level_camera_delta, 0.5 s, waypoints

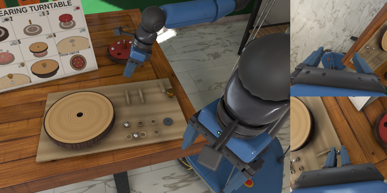R -68 507 643, -40 92 2, 6 0 100, 17. L 114 373 203, -13 99 2, -62 -10 78, 94. Base. Camera 584, -1 70 71, 100 1 0

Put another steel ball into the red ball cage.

R511501680500556497496 L500500500 B500500500
